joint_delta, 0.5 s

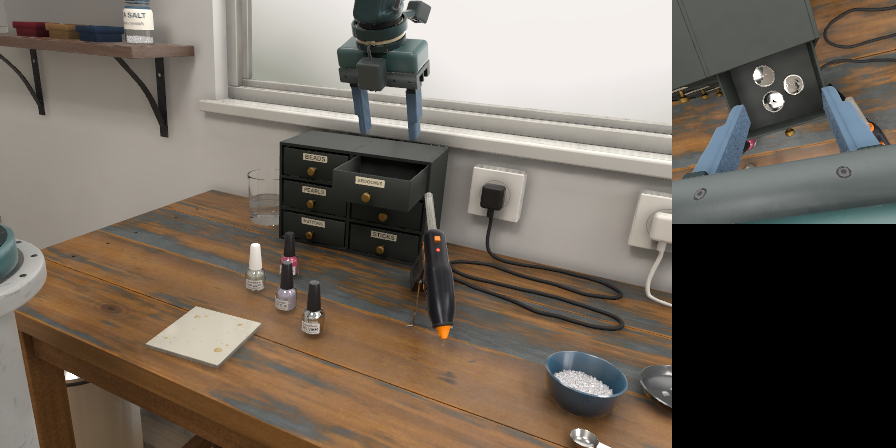R joints 25 30 98 -11 31 -18, 514 -194 234, 38 -1 -93, -1 -100 0, 65. Camera -197 -491 368, 83 44 -35, 48 -88 4

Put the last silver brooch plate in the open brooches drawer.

R503442569500490495515
